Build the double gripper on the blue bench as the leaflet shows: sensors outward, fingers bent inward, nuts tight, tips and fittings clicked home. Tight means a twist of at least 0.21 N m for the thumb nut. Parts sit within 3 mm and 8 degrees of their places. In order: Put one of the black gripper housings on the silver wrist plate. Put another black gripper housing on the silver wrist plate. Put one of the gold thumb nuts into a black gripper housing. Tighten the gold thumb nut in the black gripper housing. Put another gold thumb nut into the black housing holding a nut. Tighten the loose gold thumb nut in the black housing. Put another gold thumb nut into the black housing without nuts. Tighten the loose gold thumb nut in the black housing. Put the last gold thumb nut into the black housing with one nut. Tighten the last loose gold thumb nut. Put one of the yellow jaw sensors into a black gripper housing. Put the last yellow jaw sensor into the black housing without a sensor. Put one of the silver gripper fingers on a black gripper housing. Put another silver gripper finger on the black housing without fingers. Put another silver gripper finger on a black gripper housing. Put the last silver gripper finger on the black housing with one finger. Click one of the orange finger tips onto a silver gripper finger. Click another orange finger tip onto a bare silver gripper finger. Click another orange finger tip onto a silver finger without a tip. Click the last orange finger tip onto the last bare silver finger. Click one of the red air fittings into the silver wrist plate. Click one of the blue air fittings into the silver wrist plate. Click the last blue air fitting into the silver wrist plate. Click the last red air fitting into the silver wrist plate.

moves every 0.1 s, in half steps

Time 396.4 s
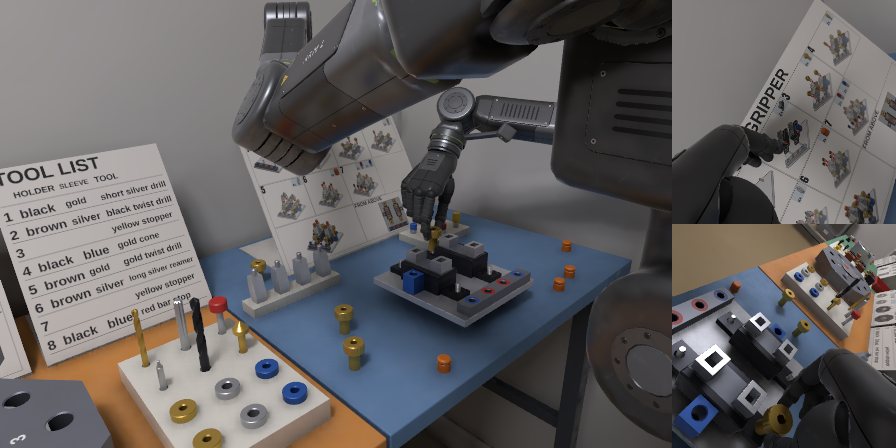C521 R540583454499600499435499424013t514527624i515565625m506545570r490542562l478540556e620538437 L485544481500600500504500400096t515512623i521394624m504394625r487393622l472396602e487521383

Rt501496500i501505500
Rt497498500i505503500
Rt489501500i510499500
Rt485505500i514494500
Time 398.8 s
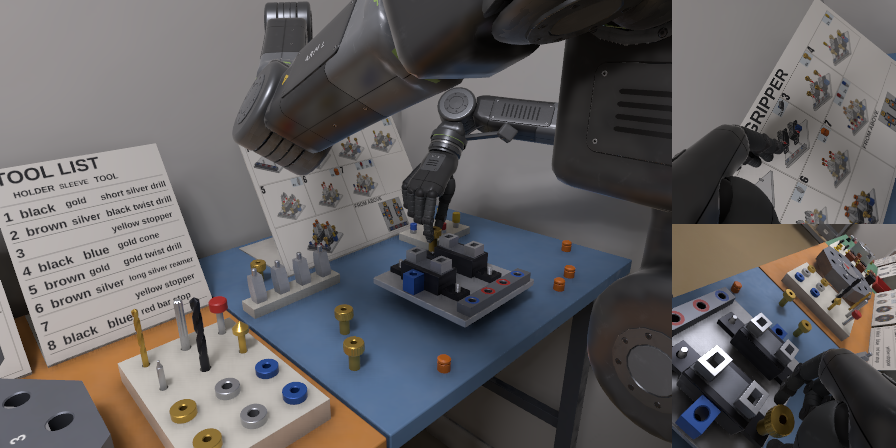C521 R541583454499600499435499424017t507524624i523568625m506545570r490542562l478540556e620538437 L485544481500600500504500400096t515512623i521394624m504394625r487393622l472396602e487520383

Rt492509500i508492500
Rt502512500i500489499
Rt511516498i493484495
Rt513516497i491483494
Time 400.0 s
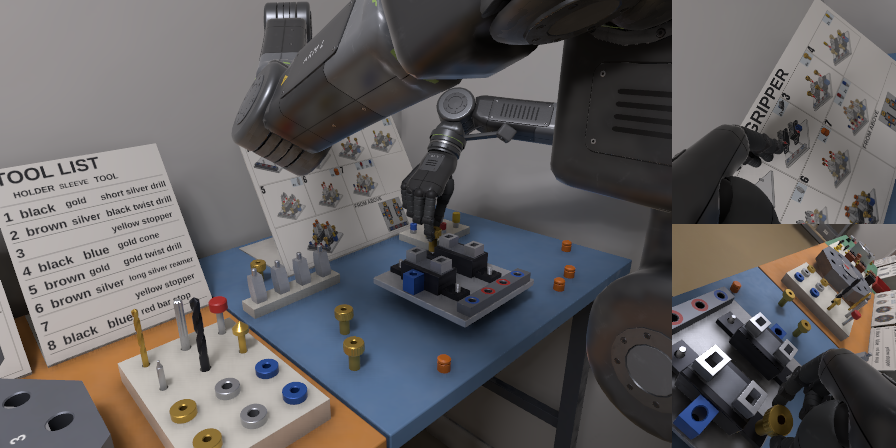C521 R540583454499600499435499424011t509529624i520564625m506545570r490542562l478540556e620538437 L485544481500600500504500400096t515512623i521394624m504394625r487393622l472396602e487521383

Ri498483494
Rt504498500i497502500
Rt503496500i499505500
Rt501496500i501505500
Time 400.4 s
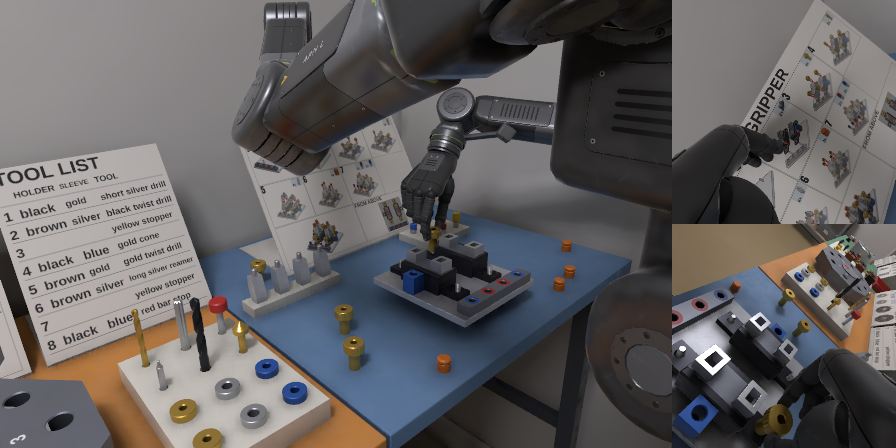C521 R540583454499600499435499424015t514526624i515567625m506545570r490542562l478540556e620538437 L485544481500600500504500400096t515512623i521394624m504394625r487393622l472396602e486521383

Rt495498500i506502500
Rt488502500i511498500
Rt485506500i514494500
Rt489508500i511492500
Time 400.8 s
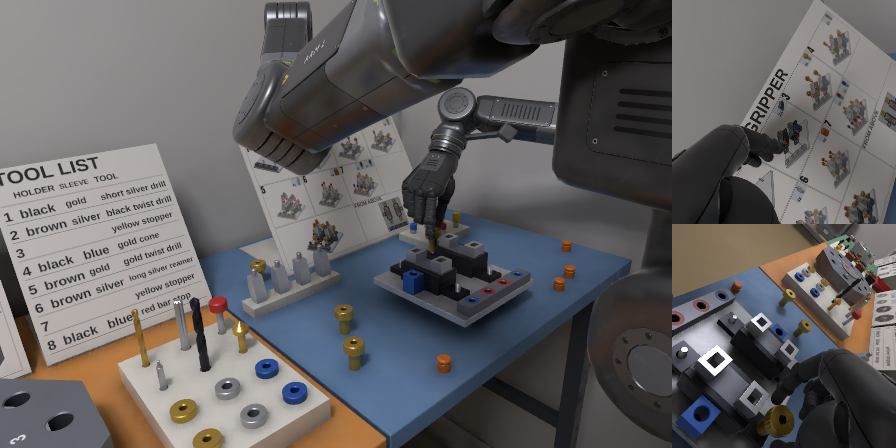C521 R541583454499600499435499424015t504526625i527567626m506545570r490542562l478540556e620538437 L485544481500600500504500400096t515512623i521394624m504394625r487393622l472396602e487520383

Rt498510500i503491499
Rt507514498i495486496
Rt513517497i491482494
Rt515511498i493487495
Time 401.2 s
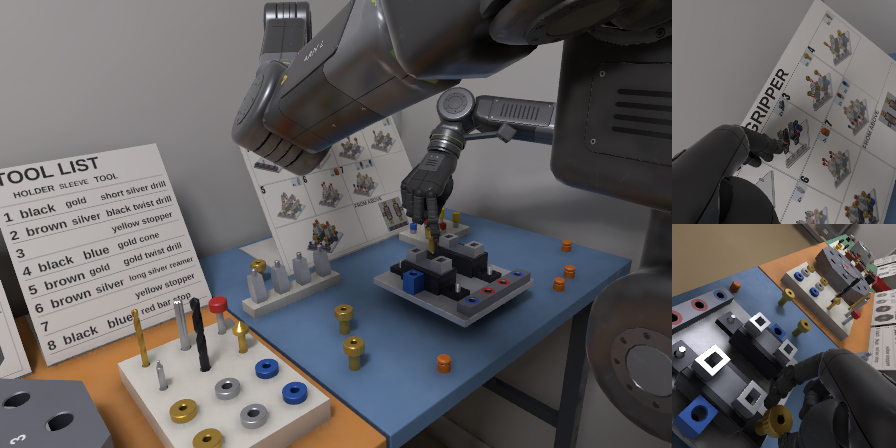C521 R540583454499600499435499424002t501535624i529559625m506545570r490542562l478540556e620538437 L485544481500600500504500400096t515512623i521394624m504394625r487393622l472396602e487521383

R503498497i493487495
Rt515511498
Rt515512497i493487494
Rt516514496i493486494
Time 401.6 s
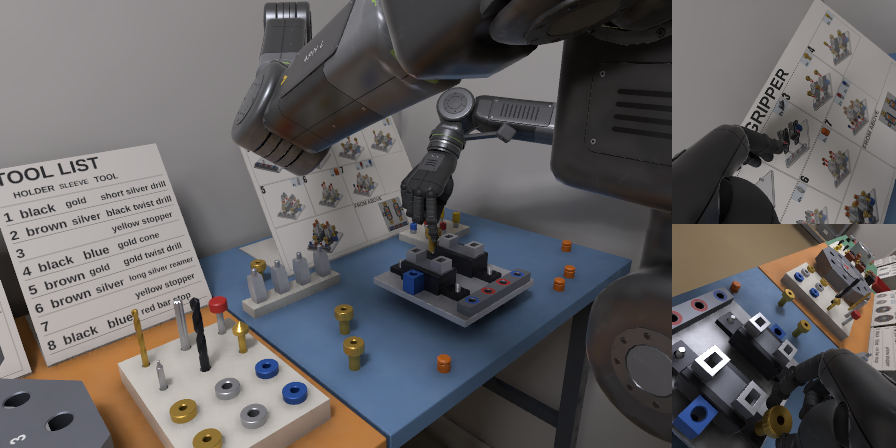C521 R540583454499600499435499424006t503532624i526561625m506545570r490542562l478540556e620538437 L484544481500600500504500400096t515512623i521394624m504394625r487393622l472396602e486521383

Rt516515495i493485494
Rt515517494
Ri496483494
Rt512519494
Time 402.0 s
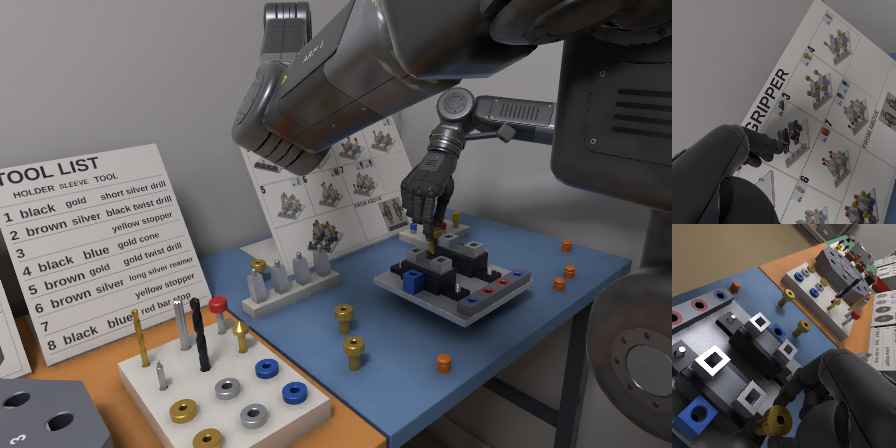C521 R540583454499600499435499424012t511528625i518564626m506545570r490542562l478540556e620538437 L484544481500600500504500400096t515512623i521394624m504394625r487393622l472396602e486521383

Rt504500499i497501499
Rt502497499i499504499
Rt501496500i500505500
Rt497497500i503503500
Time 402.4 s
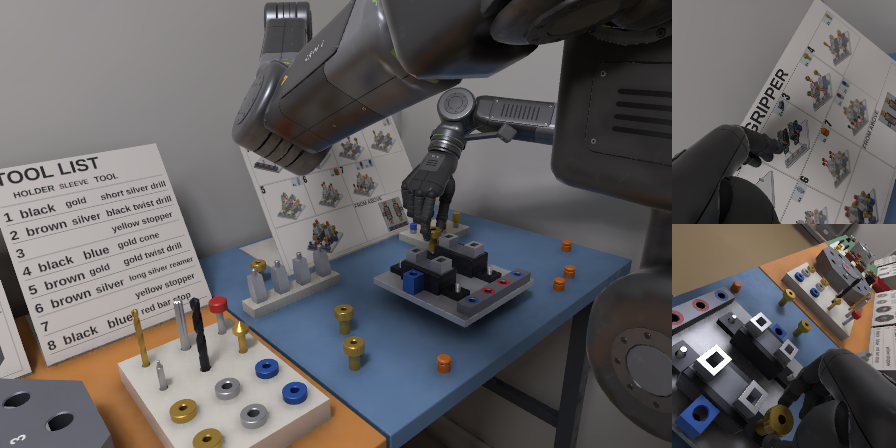C521 R540583454499600499435499424017t515525624i515568625m506545570r490542562l478540556e620538437 L485544481500600500504500400096t515512623i521394624m504394625r487393622l472396602e487521383

Rt490500500i509500500
Rt486505500i514496500
Rt486508500i513493500
Rt494509500i507492500
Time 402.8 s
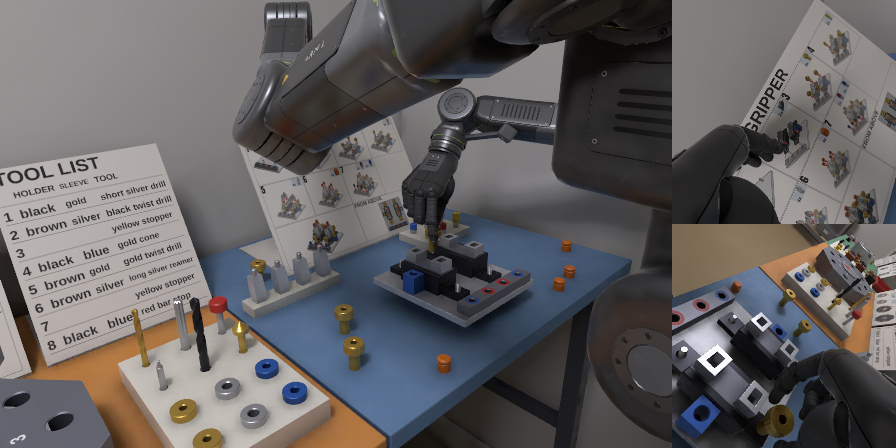C521 R541583454499600499435499424013t501528624i529565625m506545570r490542562l478540556e620538437 L485544481500600500504500400096t515512623i521394624m504394625r487393622l472396602e487520383

Rt504512499i498488498
Rt512516498i492483495
Rt513516497i492483494
Rt515510498i493487495
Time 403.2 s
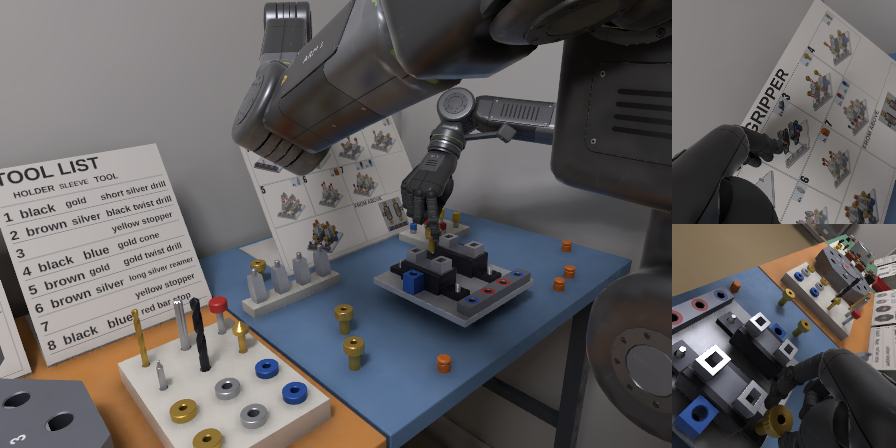C521 R540583454499600499435499424002t501535624i529559625m506545570r490542562l478540556e620538437 L485544481500600500504500400096t515512623i521394624m504394625r487393622l472396602e487521383

Ri493487495
Rt515511497i492487494
Rt515513496
Rt516515495i494486493
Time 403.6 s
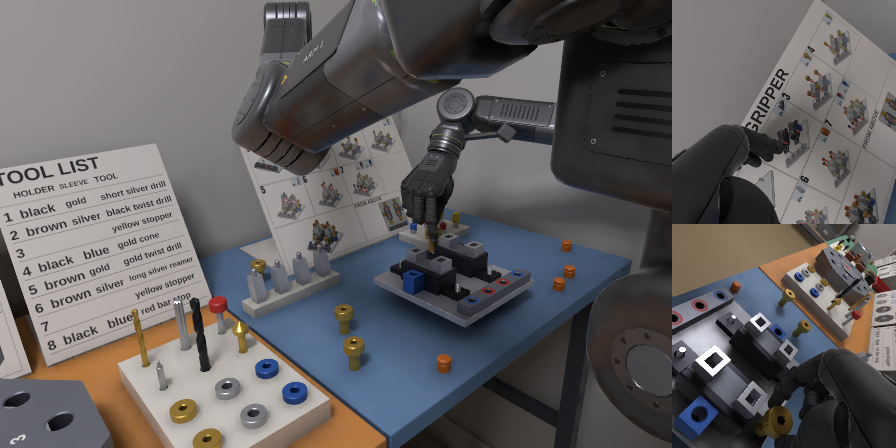C521 R540583454499600499435499424007t504531624i525561625m506545570r490542562l478540556e620538437 L484544481500600500504500400096t515512623i521394624m504394625r487393622l472396602e486521383

Ri494485494
Rt514517494
Rt513519494i497483494
hold
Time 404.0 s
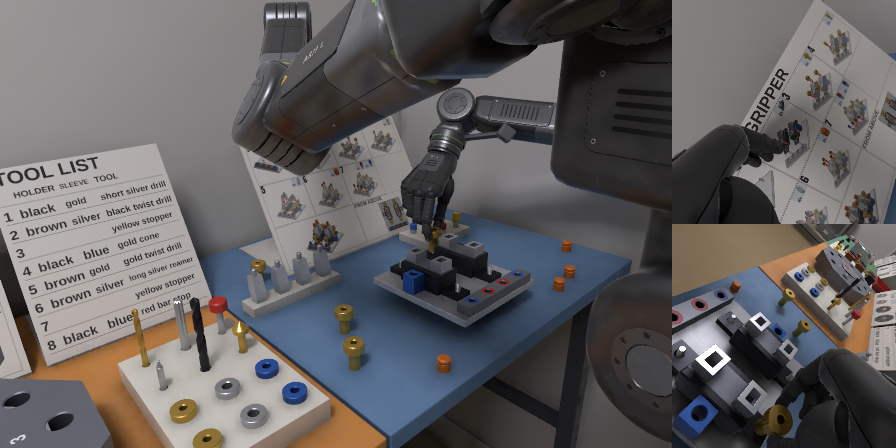C521 R540583454499600499435499424012t511528624i517564626m506545570r490542562l478540556e620538437 L484544481500600500504500400096t515512623i521394624m504394625r487393622l472396602e487521383

Rt503498500i498503500
Rt502495500i499505500
Rt500496500i502505500
Rt494498500i507502500
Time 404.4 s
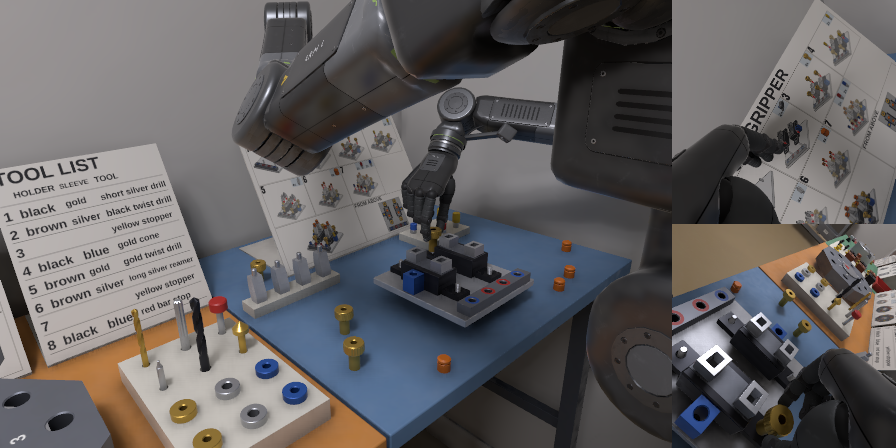C521 R541583454499600499435499424018t515524624i515569625m506545570r490542562l478540556e620538437 L485544481500600500504500400096t515512623i521394624m504394625r487393622l472396602e486521383

Rt487503500i512497500
Rt485507500i514493500
Rt490508499i509492499
Rt500511499i501490498
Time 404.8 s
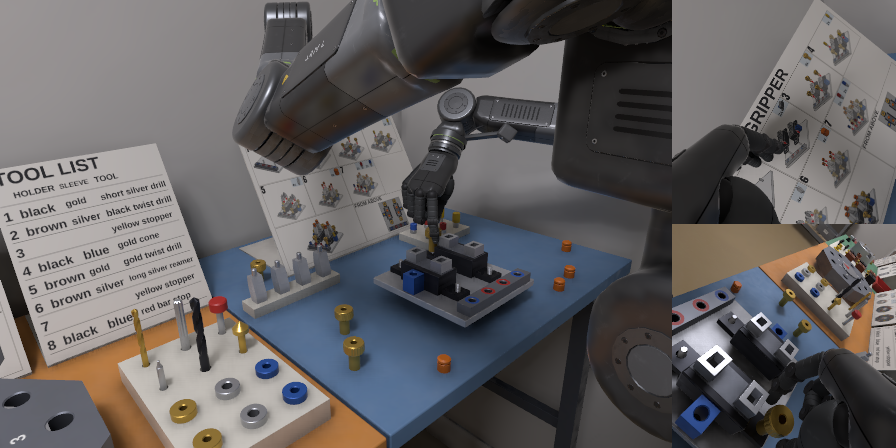C521 R540583454499600499435499424010t499529624i531564626m506545570r490542562l478540556e620538437 L485544481500600500504500400096t515512623i521394624m504394625r487393622l472396602e487520383

Rt509515498i494485496
Rt513516497i492483494
Rt515511499i493487496
Ri493487495
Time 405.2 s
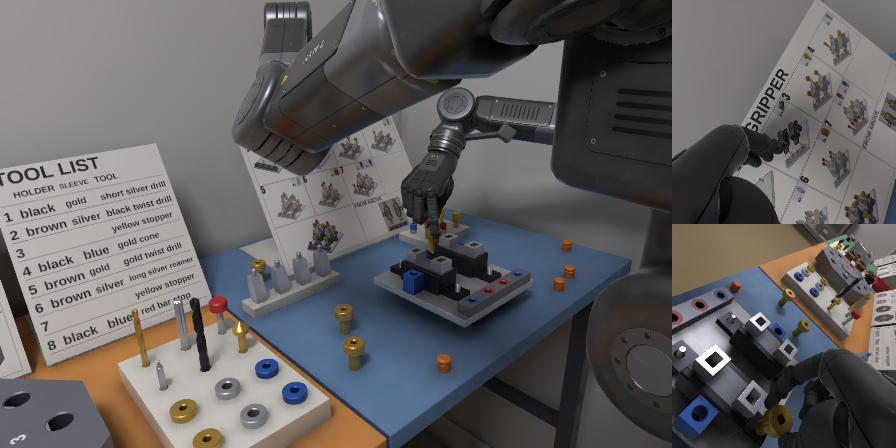C521 R540583454499600499435499424003t501534624i529559625m506545570r490542562l478540556e620538437 L485544481500600500504500400096t515512623i521394624m504394625r487393622l472396602e487521383

Rt516511498i493487495
R503500497t515512496i493486494
Rt515514495i493486493
Rt515516494i494485493
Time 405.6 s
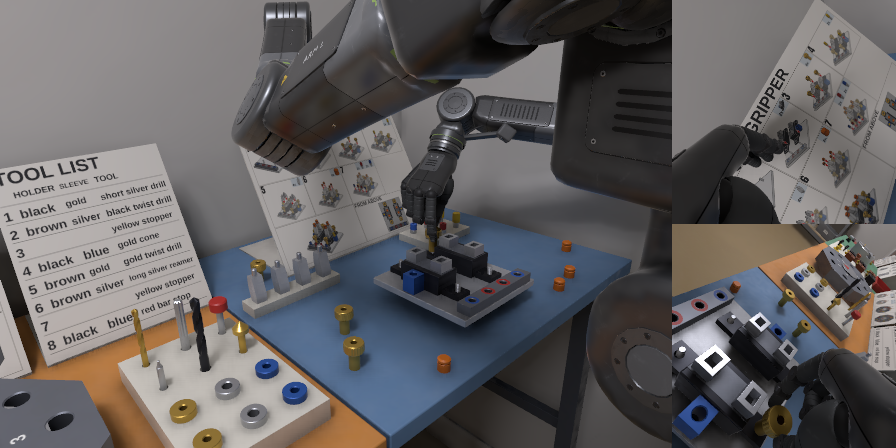C521 R540583454499600499435499424008t505531624i525562626m506545570r490542562l478540556e620538437 L484544481500600500504500400096t515512623i521394624m504394625r487393622l472396602e487521383

Rt514517494i495484494
Ri496483494
Rt511519494
Rt503499500i497501500
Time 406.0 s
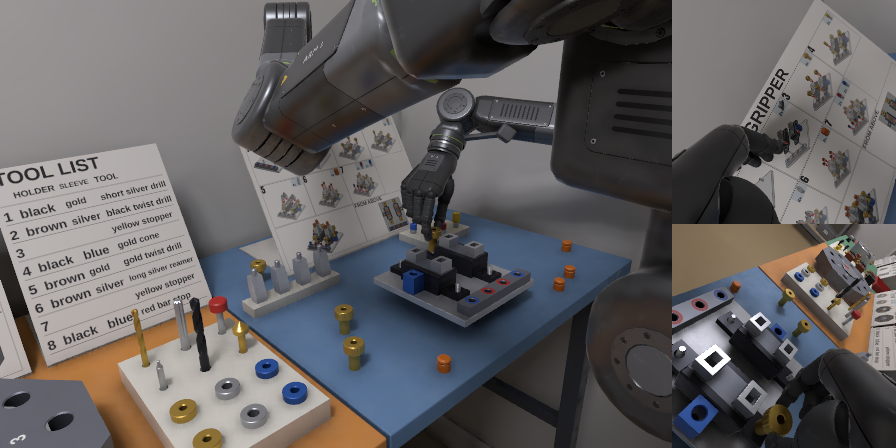C521 R540583454499600499435499424012t514528624i516564625m506545570r490542562l478540556e620538437 L485544481500600500504500400096t515512623i521394624m504394625r487393622l472396602e487521383

Rt502496500i499505500
Rt501496500i500505500
Rt496497500i504503500
Rt489501500i510499500
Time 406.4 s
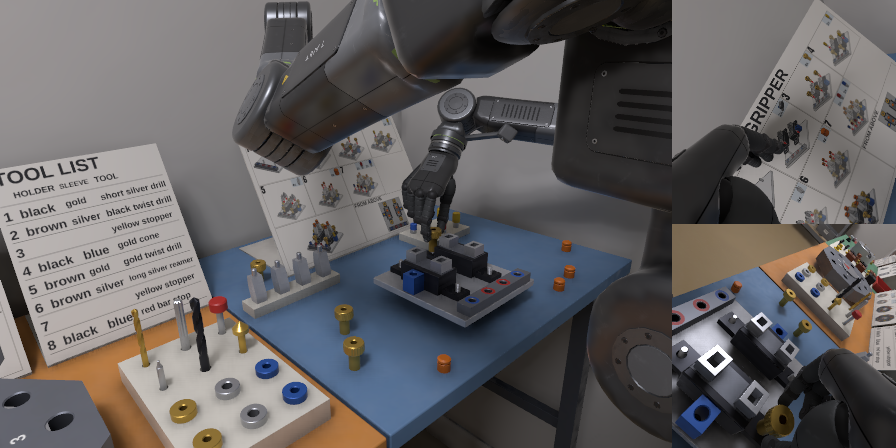C521 R541583454499600499435499424018t514524624i516569625m506545570r490542562l478540556e620538437 L485544481500600500504500400096t515512623i521394624m504394625r487393622l472396602e487521383

Rt485505500i514494500
Rt487508500i513493500
Rt496509499i505491499
Rt506513499i496487497
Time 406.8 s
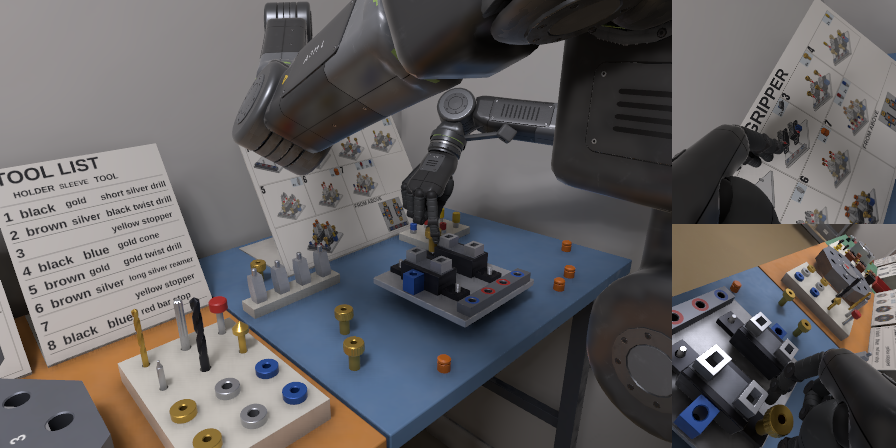C521 R540583454499600499435499424010t499529625i531564626m506545570r490542562l478540556e620538437 L485544481500600500504500400096t515512623i521394624m504394625r487393622l472396602e487520383

Rt512517497i491482494
Rt515511499i493487496
hold
Rt515511498i494487495
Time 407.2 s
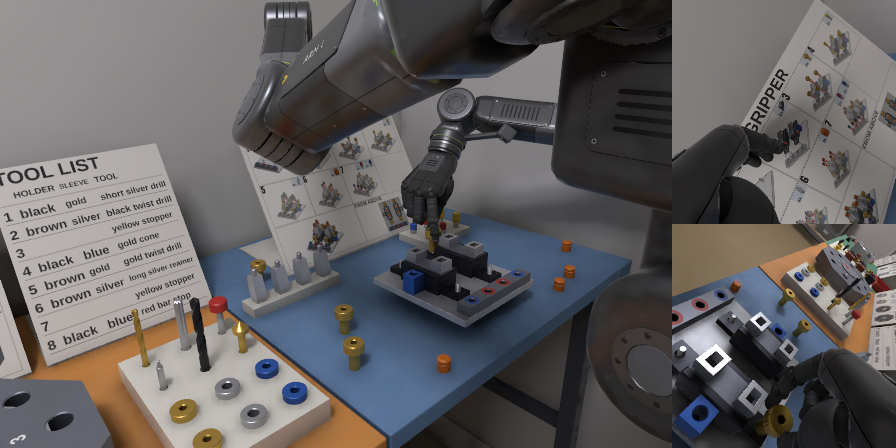C521 R540583454499600500435499424003t502534624i528559625m506545570r490542562l478540556e620538437 L485544481500600500504500400096t515512623i521394624m504394625r487393622l472396602e487521383

Rt515512497i493486494
Rt515513495i492486493
Rt515515495
Rt514517494i494485493
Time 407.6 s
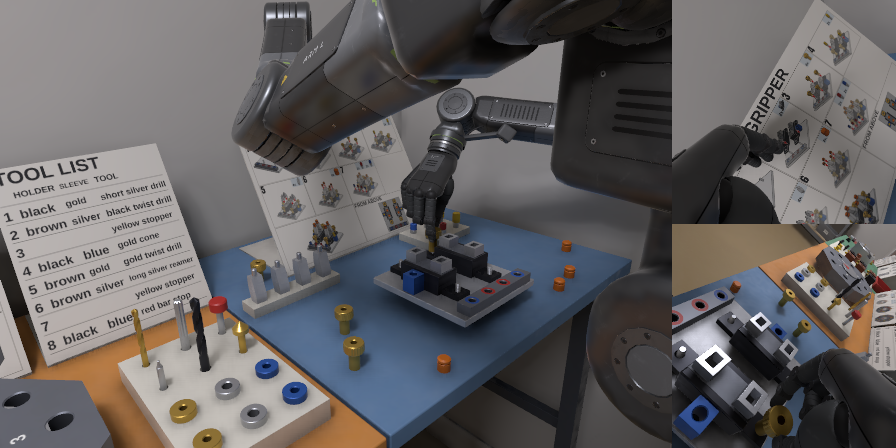C521 R540583454499600499435499424010t507529624i522563625m506545570r490542562l478540556e620538437 L485544481500600500504500400096t515512623i521394624m504394625r487393622l472396602e487521383

Rt513518494
Rt512519494i498483494
Rt505500500i498501500
Rt503497499i498503500
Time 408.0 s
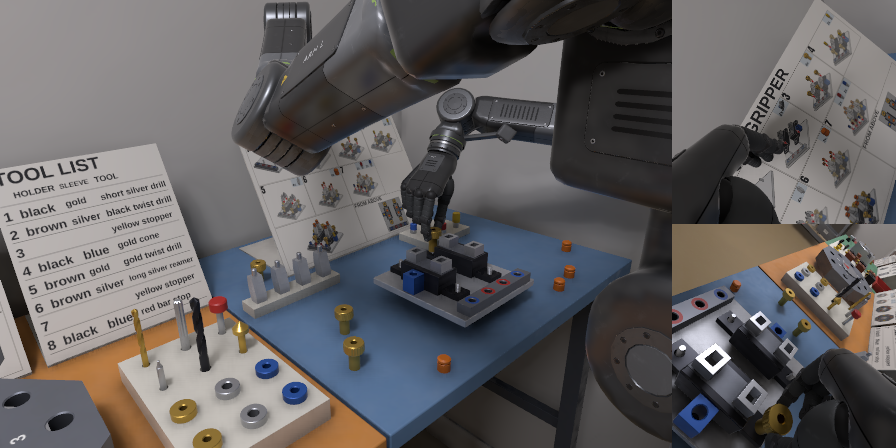C521 R540583454499600499435499424012t514528624i516565625m506545570r490542562l478540556e620538437 L484544481500600500504500400096t515512623i521394624m504394625r487393622l472396602e487521383

Rt502495499i499504500
Rt499497500i502503500
Rt492499500i508501500
Rt486504500i513496500
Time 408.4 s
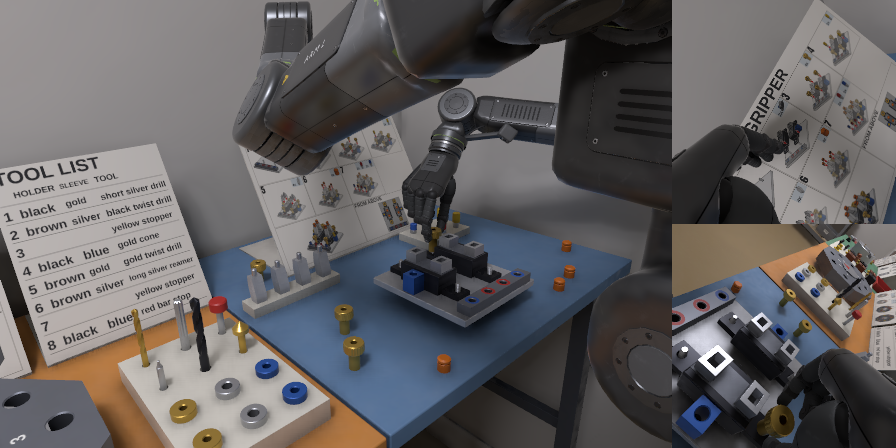C521 R541583454499600499435499424019t512523624i518569625m506545570r490542562l478540556e620538437 L485544481500600500504500400096t515512623i521394624m504394625r487393622l472396602e487521383

Rt486507500i514493500
Rt492508500i508492500
Rt502512499i500489498
Rt510516498i493484495
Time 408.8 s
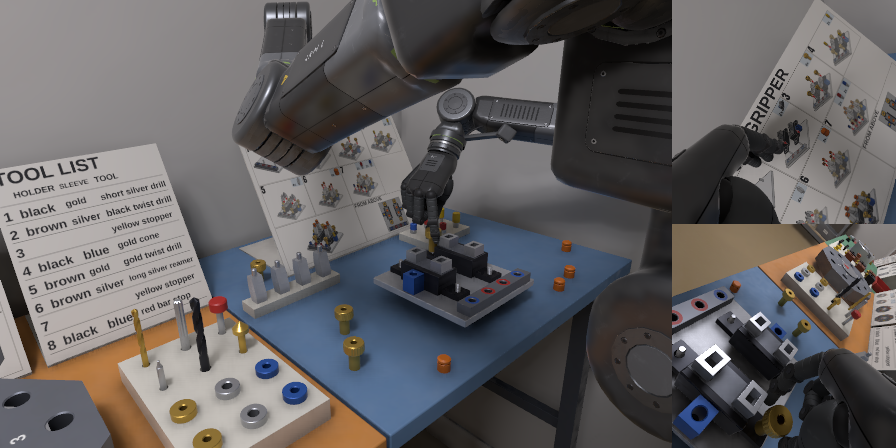C521 R540583454499600499435499424005t500533624i531561625m506545570r490542562l478540556e620538437 L484544481500600500504500400096t515512623i521394624m504394625r487393622l472396602e487520383

Rt513517497i491483494
Rt515511499i493487495
Ri493487495
Rt515511497
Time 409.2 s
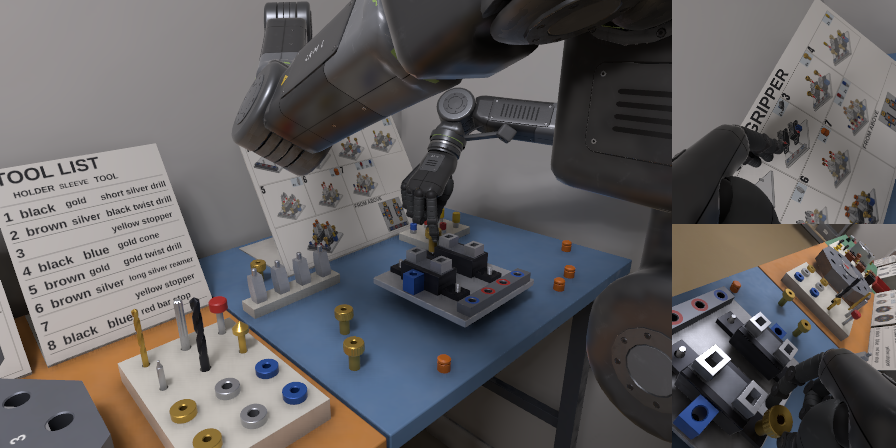C521 R540583454499600499435499424005t502533624i527560625m506545570r490542562l478540556e620538437 L485544481500600500504500400096t515512623i521394624m504394625r487393622l472396602e487521383

Rt516512496i493486494
Rt516514495i493486493
Rt516515495
Rt514517494i495484493
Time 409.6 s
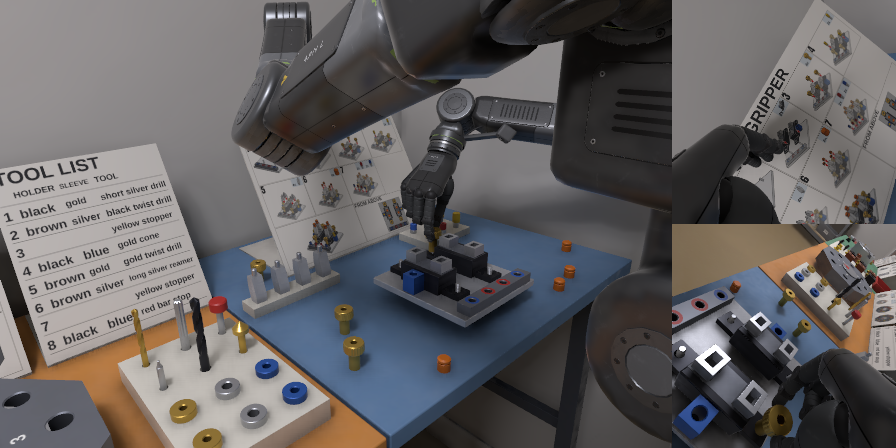C521 R540583454499600499435499424010t508529624i521563625m506545570r490542562l478540556e620538437 L484544481500600500504500400096t515512623i521394624m504394625r487393622l472396602e487521383

Rt513518494i497483494
hold
Rt503498500i498502500
Rt501495500i499505500
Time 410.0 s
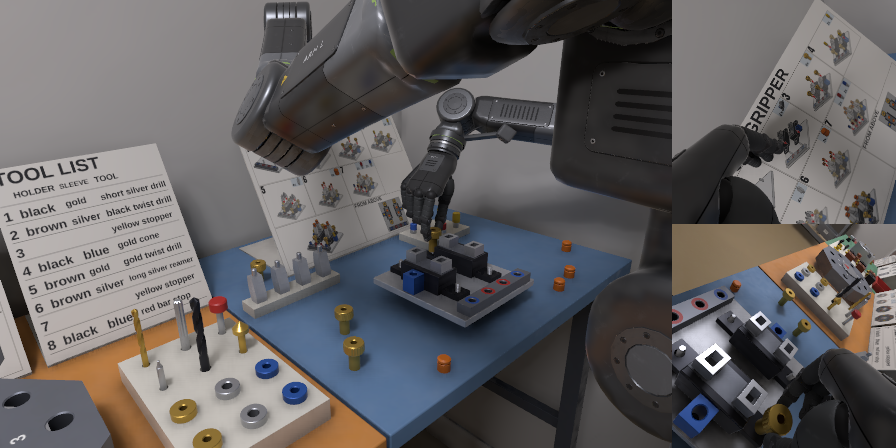C521 R540583454499600500435499424013t515527624i516565625m506545570r490542562l478540556e620538437 L485544481500600500504500400096t515512623i521394624m504394625r487393622l472396602e486521383

Rt500495500i500504500
Rt495498500i506502500
Rt488502500i511498500
Rt485506500i514494500
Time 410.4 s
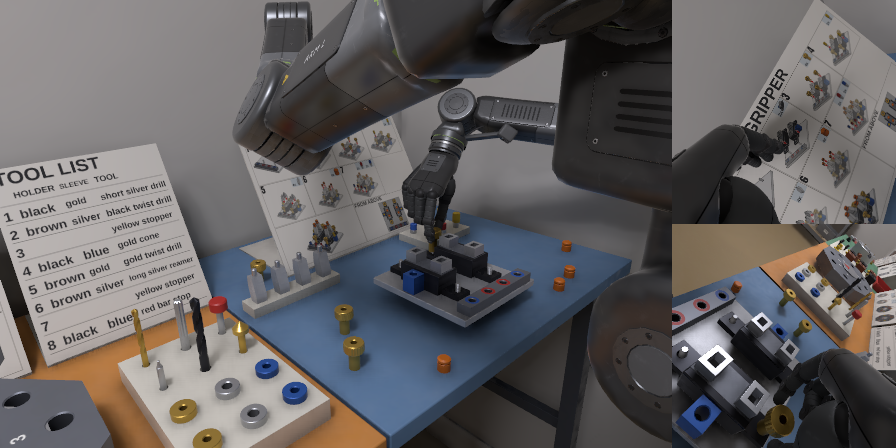C521 R541583454499600499435499424017t506525624i524568625m506545570r490542562l478540556e620538437 L485544481500600500504500400096t515512623i521394624m504394625r487393622l472396602e487521383

Rt489508500i511492500
Rt498510500i503491499
Rt508514499i495486497
Rt513517497i491482494
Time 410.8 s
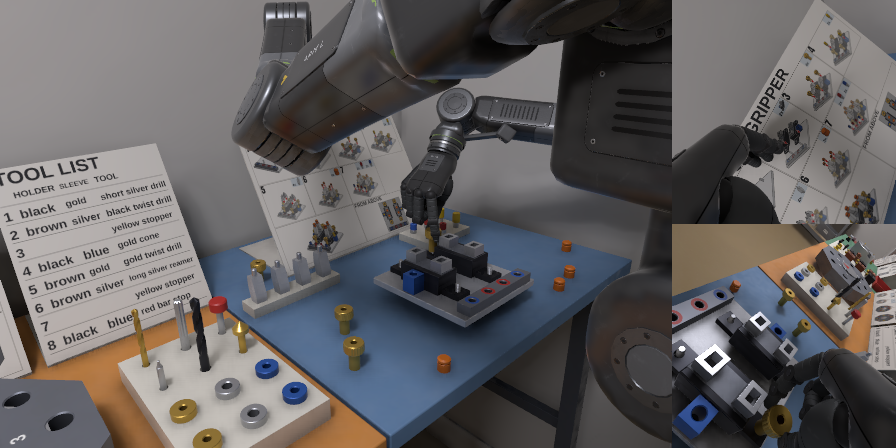C521 R540583454499600500435499424003t501534624i530559625m506545570r490542562l478540556e620538437 L484544481500600500504500400096t515512623i521394624m504394625r487393622l472396602e487520383

Rt515511498i493487495
Ri493487495
Rt515511498
Rt515512497i493487494
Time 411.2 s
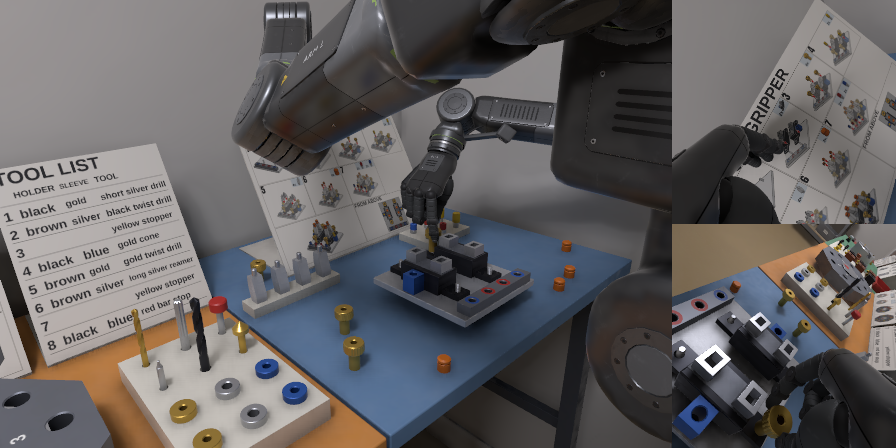C521 R540583454499600499435499424005t503532624i527560625m506545570r490542562l478540556e620538437 L484544481500600500504500400096t515512623i521394624m504394625r487393622l472396602e487521383

Rt515514496i493486494
Rt515515494i493486493
Rt514517494i494485493
Rt514518494
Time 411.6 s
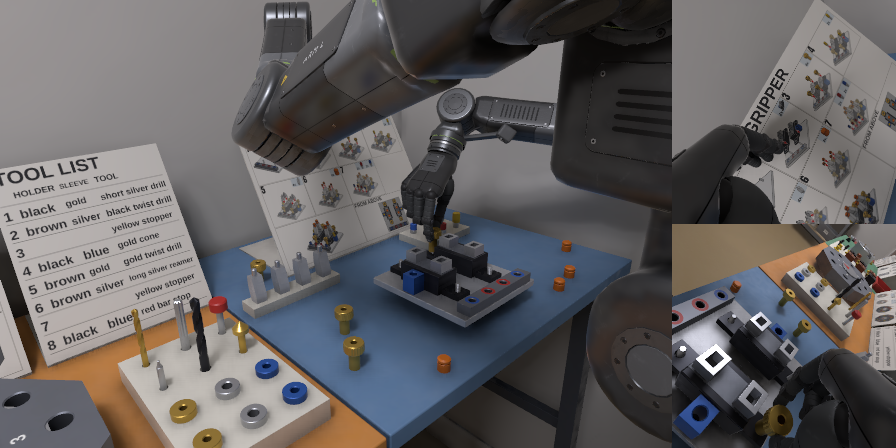C521 R540583454499600499435499424011t510528624i518564625m506545570r490542562l478540556e620538437 L485544481500600500504500400096t515512623i521394624m504394625r487393622l472396602e487521383

Ri498483494
Rt504499499i497501500
Rt503497499i499504500
Rt501496500i500505500
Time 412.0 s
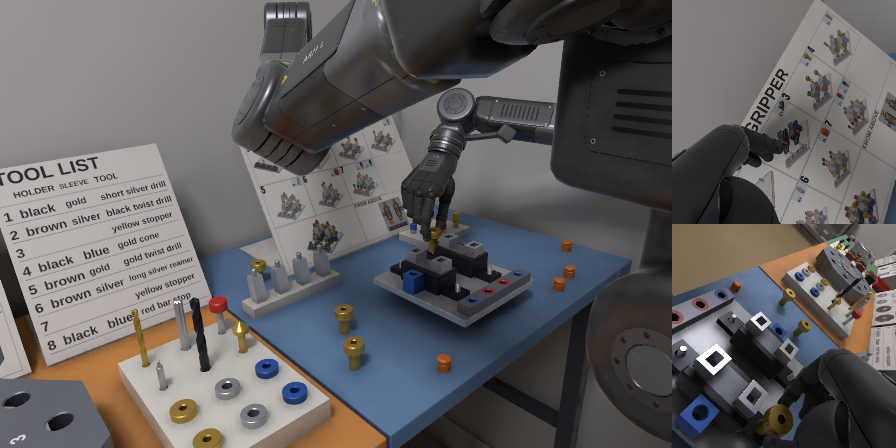C521 R540583454499600499435499424016t515525624i515567625m506545570r490542562l478540556e620538437 L485544481500600500504500400096t515512623i521394624m504394625r487393622l472396602e487521383

Rt497497500i503503500
Rt490500500i509500500
Rt486504500i514495500
Rt486507500i513493500
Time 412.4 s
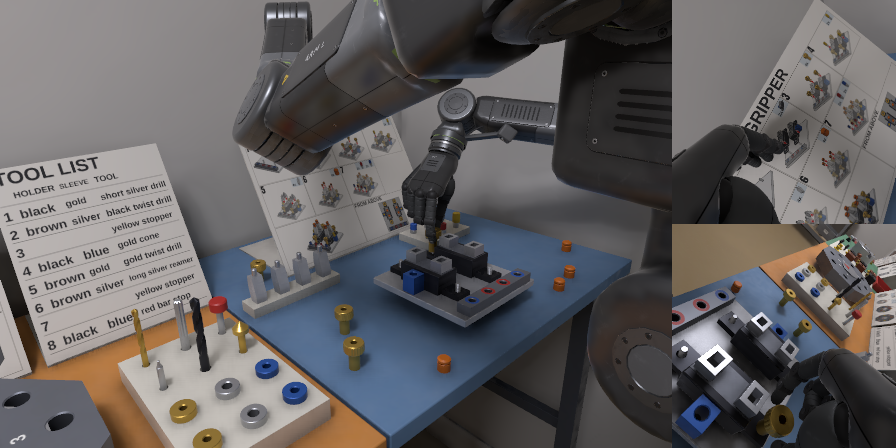C521 R541583454499600499435499424017t506525624i525568625m506545570r490542562l478540556e620538437 L485544481500600500504500400096t515512623i521394624m504394625r487393622l472396602e487520383

Rt493509500i506492500
R500498497t504513499i498488498
Rt512516498i492483495
Rt513516497i492483494
Rt515510499i493487495
